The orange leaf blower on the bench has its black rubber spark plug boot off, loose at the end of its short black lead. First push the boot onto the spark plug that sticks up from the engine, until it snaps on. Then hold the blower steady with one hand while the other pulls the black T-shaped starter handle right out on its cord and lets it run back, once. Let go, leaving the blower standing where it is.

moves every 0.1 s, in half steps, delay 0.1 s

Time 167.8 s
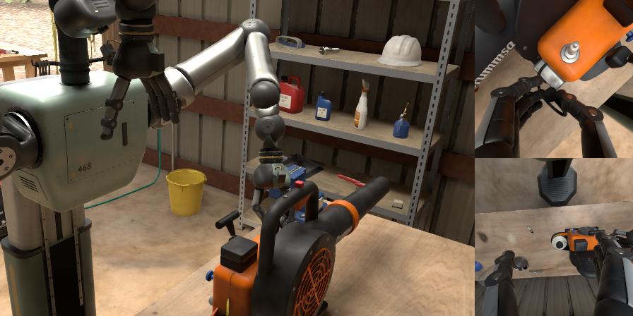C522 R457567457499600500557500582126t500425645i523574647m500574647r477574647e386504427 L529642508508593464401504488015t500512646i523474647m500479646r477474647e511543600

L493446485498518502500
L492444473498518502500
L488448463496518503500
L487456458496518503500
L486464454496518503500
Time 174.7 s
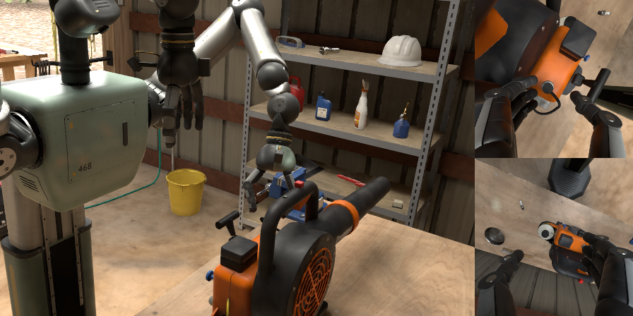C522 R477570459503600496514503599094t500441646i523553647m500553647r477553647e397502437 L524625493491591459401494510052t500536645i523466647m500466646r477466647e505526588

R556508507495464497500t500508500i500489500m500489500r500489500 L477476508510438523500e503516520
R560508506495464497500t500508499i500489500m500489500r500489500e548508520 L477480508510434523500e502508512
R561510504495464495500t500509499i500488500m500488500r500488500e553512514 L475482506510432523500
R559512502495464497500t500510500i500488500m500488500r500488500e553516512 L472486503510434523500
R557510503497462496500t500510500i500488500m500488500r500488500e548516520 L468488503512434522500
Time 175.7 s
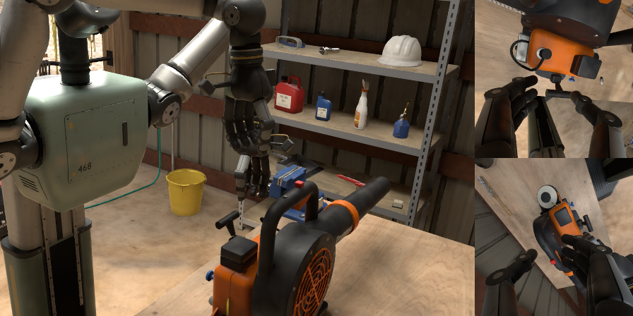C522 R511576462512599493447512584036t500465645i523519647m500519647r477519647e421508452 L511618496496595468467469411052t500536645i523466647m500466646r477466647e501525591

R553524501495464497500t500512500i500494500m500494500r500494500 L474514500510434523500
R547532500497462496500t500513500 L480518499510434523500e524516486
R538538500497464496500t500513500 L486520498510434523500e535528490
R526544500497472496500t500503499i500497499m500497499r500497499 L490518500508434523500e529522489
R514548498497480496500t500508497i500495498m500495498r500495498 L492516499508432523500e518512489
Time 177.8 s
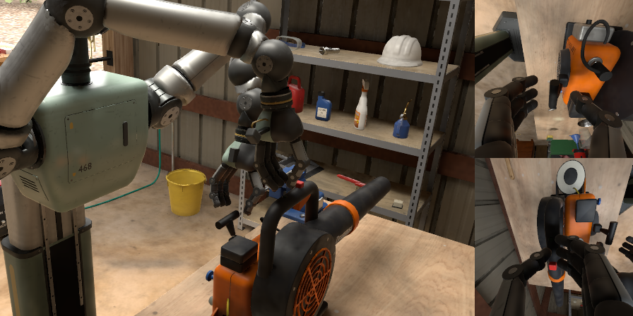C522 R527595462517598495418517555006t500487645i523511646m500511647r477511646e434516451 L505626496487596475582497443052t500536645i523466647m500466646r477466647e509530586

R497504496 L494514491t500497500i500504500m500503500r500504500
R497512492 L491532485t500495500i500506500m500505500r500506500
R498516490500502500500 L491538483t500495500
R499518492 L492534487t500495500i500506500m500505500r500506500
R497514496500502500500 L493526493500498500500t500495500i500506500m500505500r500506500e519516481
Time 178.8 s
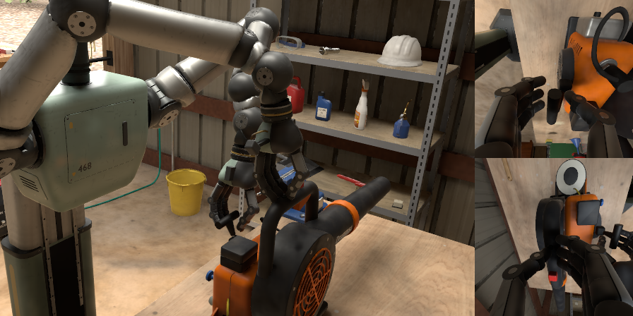C522 R527600461517598494419517557007t500487645i523512646m500512647r477511646e436518449 L503636493487596476583497444031t500526645i523479647m500477647r477479647e515534579

R499514496 Lt500495500i500506500m500505500r500506500
R499516496i500498500 Lt500495500i500506500m500505500r500506500
R499520496m500499499 Lt500495500i500506500m500505500r500506500
R499524496 Lt500495500i500506500m500505500r500506500
R500526498i500497500m500498499 Lt500495500i500506500m500505500r500506500
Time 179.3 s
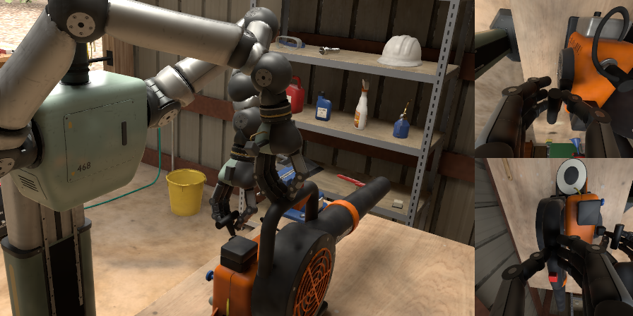C522 R527601461518598494420518557008t500487645i523513647m500513647r477512646e436518448 L503636493487596476583497444018t500519645i523488647m500484647r477488647e515534579

R500530498 Lt500500499i500506499m500505500r500504499
R499532496i500496500 Lt500501499i500506499m500505500r500501499
R499536496t500502500i500497500m500499500 Lm500505500
Rt500505498i500496498m500497499r500497499 Lm500505500
Lm500505500
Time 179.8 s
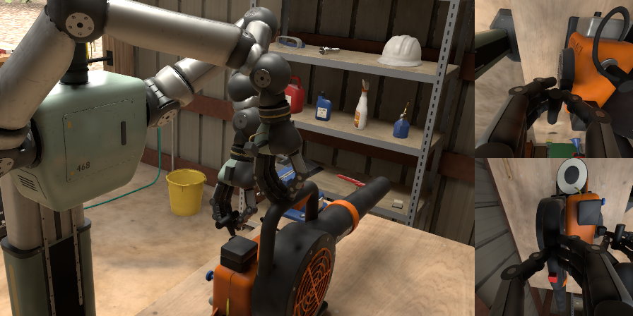C522 R527601461519598494420519557009t500486644i523513647m500513646r477512646e436518448 L503636493488596476583497444011t500520645i523495646m500491647r477489647e515534579

Lm500501500r500502499
Ri500496499 Lt500493498i500503499m500502498r500505498
Lt500490497i500504498m500503498r500507498
Lr500506498
Lt500492497i500503499r500506498
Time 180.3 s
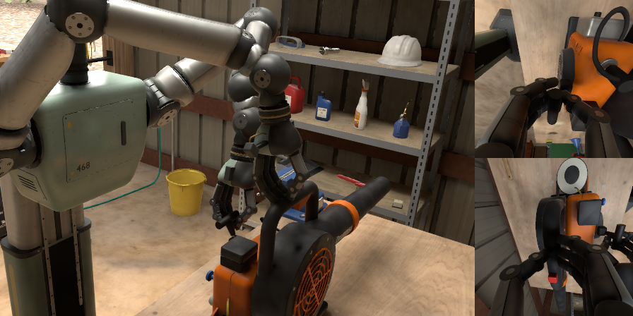C522 R527601461519598494420519557009t500486643i523514646m500513646r477513646e436518448 L503636493488596476583497444004t500517644i523499645m500495645r477490647e515534579

Lt500491497i500503499m500503499r500507497
R499534496 Lt500489495i500504498m500505498r500509496
R499538496 L494488499t500487495m500506498r500510496
R499544496 L488476504t500485493i500504498m500506497r500511495
R499546496 L483458507t500484493i500504499m500507497r500512495
R499550496 L478444512t500483492i500504499
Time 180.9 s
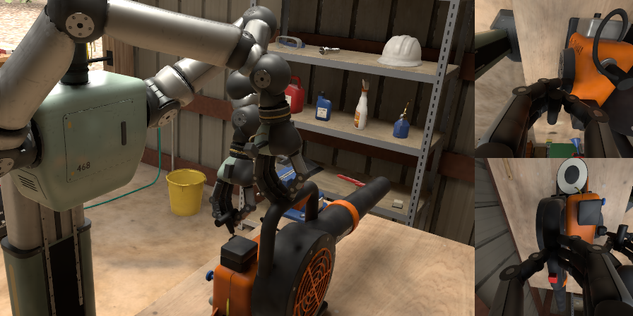C522 R527601461519598494420519557010t500486643i523514646m500513646r477513646e436518448 L502634494488596476583496444000t500514643i523503643m500497645r477491647e514533580

L470428517t500483492i500504498m500508496r500513494
L465410520i500504498
L458392525500502500500t500481491i500504498m500508496r500513494e452484563
R494550499 L450382530e450486565
L450384530e449488561
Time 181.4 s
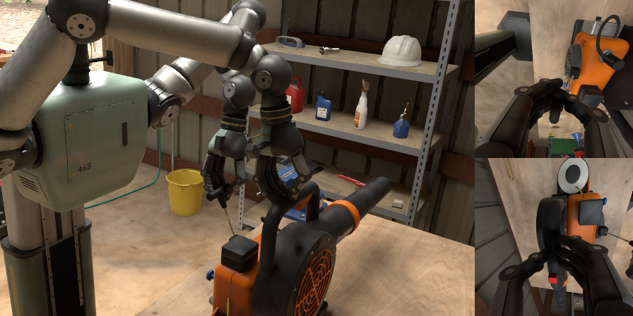C522 R528601460519598494420519557010t500486643i523514646m500514646r477514646e436518448 L495617498488596477583497444000t500516645i523505643m500498645r477493647e505528591

L458388527e452490553
R499548496 L461392525e453494546
L460390525e454494540
L456386528e451492536
L452380530e451486532
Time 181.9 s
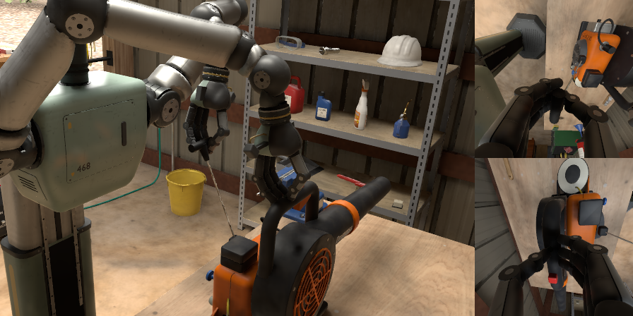C522 R527601461519598494420519557010t500486643i523514646m500514646r477514646e436518448 L484591506487596477583497444001t500516645i523505643m500498645r477493647e494526603

L450378530e447484525
L452380530498500498500e442478518
L456384528e435474511
L460388525e426466506
L458388525
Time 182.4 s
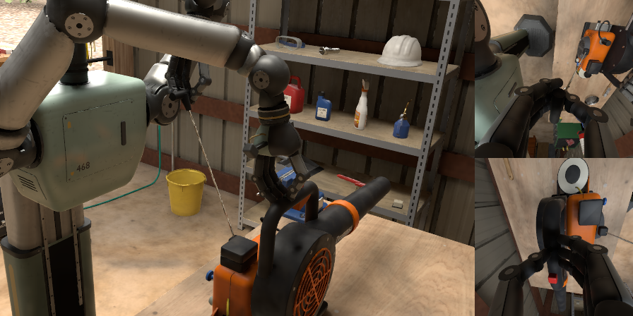C522 R527602461520598494420520557010t500486643i523514646m500514646r477514646e436519448 L473564514488596476583497444001t500517645i523505643m500498645r477493647e480522608

L456390526
L457406523498500500500
L464428518498500500500e373482505
L473440510e394504520
L478444512e423514525
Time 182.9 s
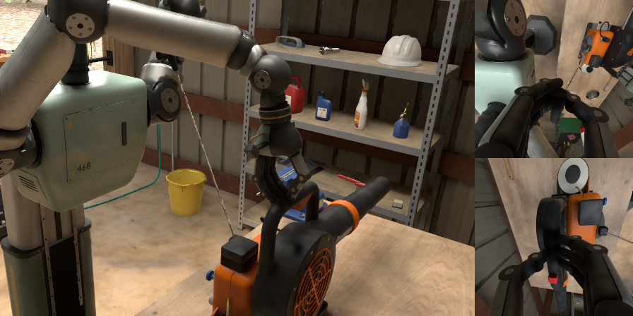C522 R527601461519598494420519557010t500486643i523514646m500514646r477514647e436518448 L465544519487596477583498444002t500518646i523505644m500498645r477494647e457514608

L480442511e452512518
L478434512e471508511
L478430514e485504505
L480436511e494500501
L483448509e497498496
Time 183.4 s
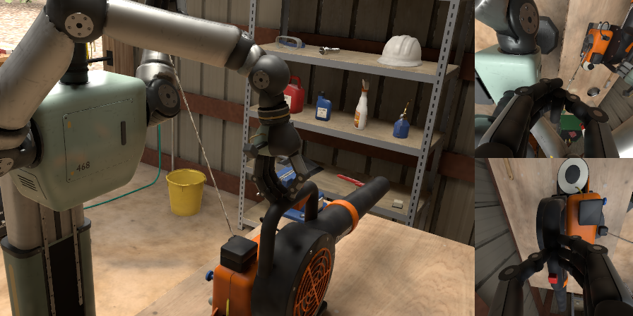C522 R527602461519598494420520557010t500486643i523514646m500514646r477514647e436518447 L459532523487596477583497444001t500517645i523504644m500498645r477494647e446516612

L489460506e497498496
L490468504e497498496
L492472503e498498498
hold
hold
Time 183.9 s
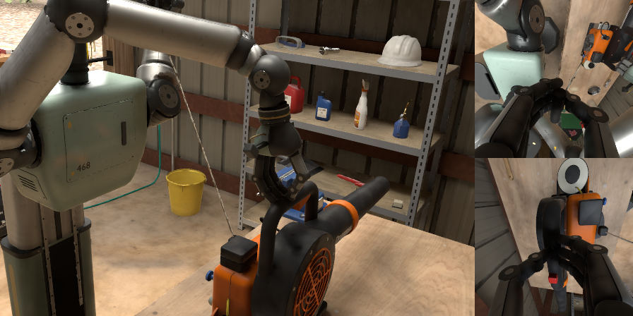C522 R527602461519598494420519557010t500486643i523514646m500514646r477514647e436518447 L457526525487596477583498444002t500518645i523504644m500498645r477494647e447516612

L501494496
L509514490e511508506
L520536485e512510510
L531558477
L538576471
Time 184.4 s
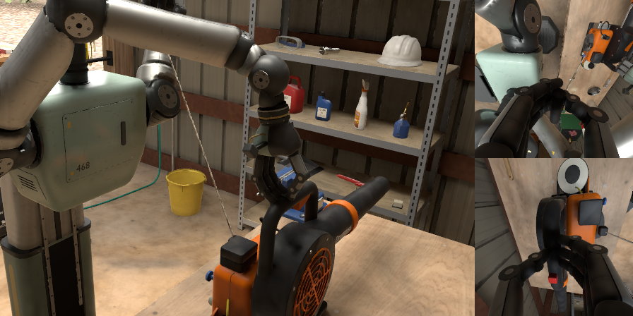C522 R527602461520598493420520557010t500486643i523514646m500514646r477514647e436519447 L459532523487596476582497444001t500516645i523505643m500498645r477493647e449517613

L542584471
L541586469e504498497
L541586469e523496494
L542586471e545498493
L542586471e563500490
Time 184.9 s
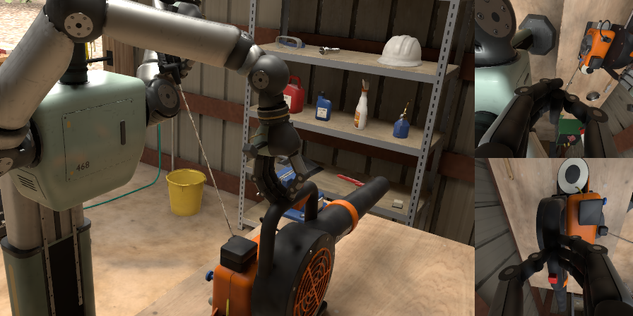C522 R527602461520598493420520557010t500486643i523514646m500514646r477514646e436518447 L469555516487596476582497444000t500515644i523505643m500498645r477493647e451517613

L542586471e575504486
L542588471e586508480
L542586471e577506475
L542588471i500505498m500509496r500514494e572504472
R499548496 L542588471e567506467
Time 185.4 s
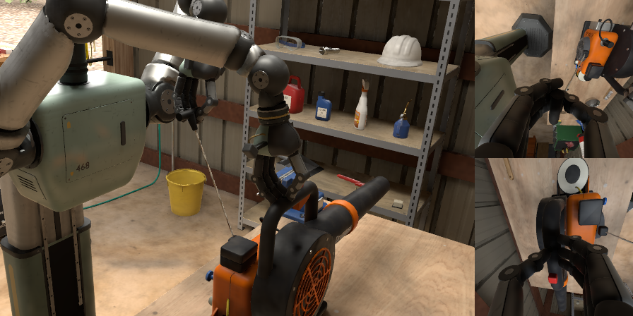C522 R527602461520598493420520557010t500486643i523514646m500514646r477514646e436519448 L479580509487596476582497444000t500514644i523505643m500498645r477493647e472518608

L542586471e561504462
L542586471e566510459
L540584471e568514456
L541584469498500500500t500482492r500515493e575524453
L541584469e571526450
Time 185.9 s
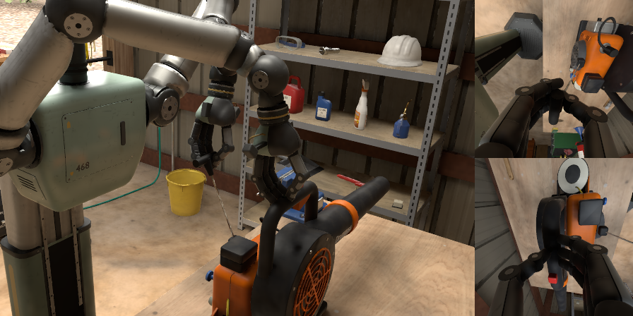C522 R527602461520598493420520557010t500486643i523514646m500514646r477514646e436519447 L489604502487596476583497444000t500514644i523505643m500498645r477493647e491520597

L540582469e569534452
L536576472i500505497m500510495r500516492e561536453
L532566474e557540462
L528556475e545536468
L523544480
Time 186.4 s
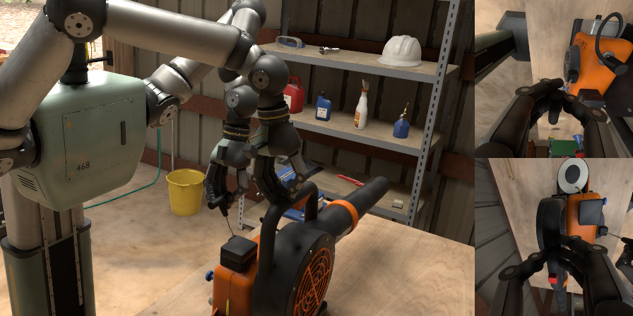C522 R527602461520598493420520557010t500486643i523514646m500514646r477514646e436518447 L499626496487596477583497444000t500513644i523505643m500498645r477493647e509528584

L517532483
L512520486e516514487
L508510489e515518495
L505502491498500500500e506510501
hold
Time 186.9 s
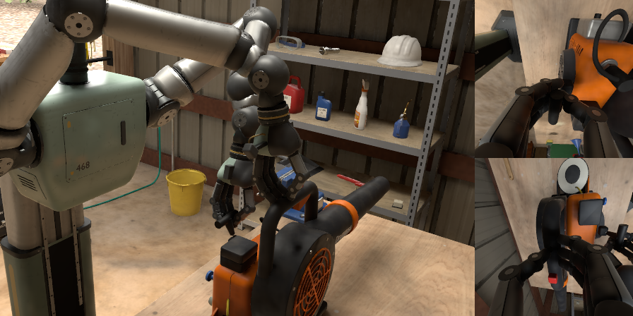C522 R527602461520598493420520557010t500486643i523514646m500514646r477514646e436518447 L503635494487596477583497444000t500513644i523505643m500498645r477493647e515534579

hold
R499542496t500504500i500497499m500497499r500497499 L503500491t500488495i500504498m500508496r500513494
R499536496t500501500i500499500m500499500r500499500 L504500489t500496499i500501500m500503499r500505499
R499530496t500499500i500501500m500501500r500501500 L504500489t500501500i500499500m500499500r500499500
R499524496
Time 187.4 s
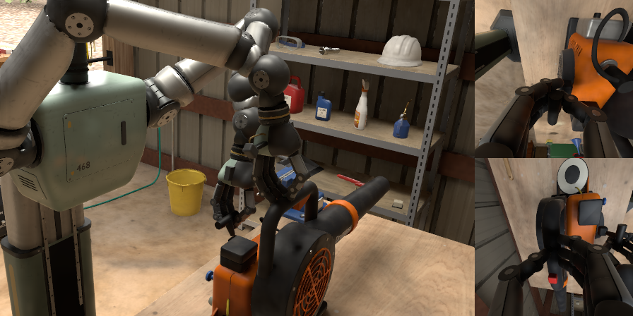C522 R527602461519598494420519557011t500485643i523514646m500514646r477514646e436518447 L503636493487596476583497444000t500512643i523505644m500497646r477492648e516534579

R499518496t500499500i500501500m500502500r500502500 Lt500503500i500499499r500500499
R499512496t500498501i500502500 Lm500500499r500501499
R499506496t500495502i500504501m500504501r500504501 Lt500506501i500498500m500498500r500499499
R498500498t500489503i500509501m500510501r500511501 Lt500510502i500490501m500491500r500494499
R498496498t500482503i500514501m500515501r500515500 Lt500516501i500481501m500489499r500490498
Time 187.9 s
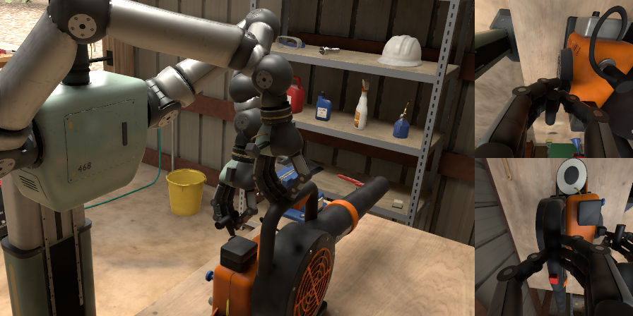C522 R527601460517598494419517556015t500484642i523517646m500517646r477516646e436519448 L504636492487596476583497444004t500515643i523501644m500493646r477487648e516534579

R498488498t500478502i500516500m500517500r500517499 L498496498t500516501i500474501m500481499r500488497
R494478501t500484501i500513500r500513500 L497486505t500514501i500477502m500482501r500485498
R494472501t500487500i500510500m500510500r500510500 L498472511t500512501i500482502m500485502r500487500
R494458501t500494500 L499454518t500512500i500487501m500488501r500489501
R494448499t500497500 L504440524t500512500i500488501m500489500r500490501
